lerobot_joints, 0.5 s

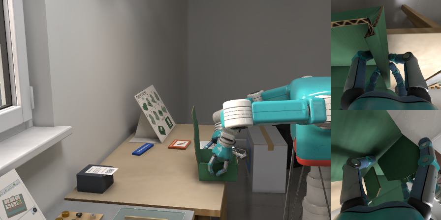R joints 57 51 -64 101 98 -49 -43, 449 -95 788, -1 67 -74, -1 74 67, 92, tips 0 -38 123, 84 0 117, 0 68 123, -92 0 113. L joints 87 45 -94 116 64 -71 50, 439 133 796, 30 1 -95, -67 71 -20, 12, tips 0 14 120, 20 0 119, 0 -11 120, -17 0 121. Torso joints 367. Base. Camera 280 1746 1410, 22 -95 -21, -98 -22 -1
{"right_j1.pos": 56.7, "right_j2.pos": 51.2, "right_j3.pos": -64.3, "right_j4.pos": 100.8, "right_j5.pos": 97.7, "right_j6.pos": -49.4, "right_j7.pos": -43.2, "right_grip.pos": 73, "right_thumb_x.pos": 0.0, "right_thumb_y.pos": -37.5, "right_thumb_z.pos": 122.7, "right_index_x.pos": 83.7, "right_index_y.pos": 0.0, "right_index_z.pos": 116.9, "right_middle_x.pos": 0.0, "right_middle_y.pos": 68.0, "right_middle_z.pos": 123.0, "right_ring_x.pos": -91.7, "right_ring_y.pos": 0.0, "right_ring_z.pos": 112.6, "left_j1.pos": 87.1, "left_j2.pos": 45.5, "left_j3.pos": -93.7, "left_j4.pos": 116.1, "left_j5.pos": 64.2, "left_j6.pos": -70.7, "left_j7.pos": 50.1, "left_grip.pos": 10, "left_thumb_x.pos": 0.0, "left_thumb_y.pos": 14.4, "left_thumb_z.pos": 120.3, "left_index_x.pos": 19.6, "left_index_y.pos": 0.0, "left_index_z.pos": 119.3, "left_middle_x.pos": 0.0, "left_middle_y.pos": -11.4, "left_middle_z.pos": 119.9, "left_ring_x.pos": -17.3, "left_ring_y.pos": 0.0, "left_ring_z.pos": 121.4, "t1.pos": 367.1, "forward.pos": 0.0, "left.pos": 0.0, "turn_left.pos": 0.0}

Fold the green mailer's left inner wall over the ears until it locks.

{"right_j1.pos": 56.6, "right_j2.pos": 51.0, "right_j3.pos": -64.5, "right_j4.pos": 100.8, "right_j5.pos": 97.1, "right_j6.pos": -48.9, "right_j7.pos": -42.2, "right_grip.pos": 75, "right_thumb_x.pos": 0.0, "right_thumb_y.pos": -40.5, "right_thumb_z.pos": 122.7, "right_index_x.pos": 77.7, "right_index_y.pos": 0.0, "right_index_z.pos": 120.2, "right_middle_x.pos": 0.0, "right_middle_y.pos": 68.4, "right_middle_z.pos": 123.3, "right_ring_x.pos": -92.1, "right_ring_y.pos": 0.0, "right_ring_z.pos": 112.0, "left_j1.pos": 86.9, "left_j2.pos": 44.7, "left_j3.pos": -93.6, "left_j4.pos": 114.5, "left_j5.pos": 64.2, "left_j6.pos": -70.1, "left_j7.pos": 49.2, "left_grip.pos": 15, "left_thumb_x.pos": 0.0, "left_thumb_y.pos": 16.2, "left_thumb_z.pos": 121.0, "left_index_x.pos": 26.3, "left_index_y.pos": 0.0, "left_index_z.pos": 122.1, "left_middle_x.pos": 0.0, "left_middle_y.pos": -16.5, "left_middle_z.pos": 121.5, "left_ring_x.pos": -15.3, "left_ring_y.pos": 1.0, "left_ring_z.pos": 121.0, "t1.pos": 367.1, "forward.pos": 0.0, "left.pos": 0.0, "turn_left.pos": 0.0}
